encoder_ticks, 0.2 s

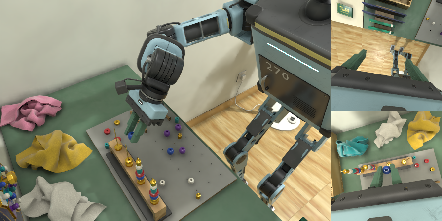R joints 105 20 -64 88 50 -95 -124, 648 -99 204, 51 0 -86, 1 -100 0, 21. L joints 24 128 29 119 134 -89 40, 356 325 352, 0 0 -100, 0 -100 0, 110. Torso joints 399. Base. Camera 821 311 743, -40 -57 -72, -82 57 0
3247,2278,1324,3048,2615,964,635,21,2316,3506,2374,3400,3572,1035,2499,110,399,0,0,2048

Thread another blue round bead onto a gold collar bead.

3252,2266,1322,3008,2613,983,614,11,2315,3506,2374,3399,3572,1036,2498,110,399,0,0,2048
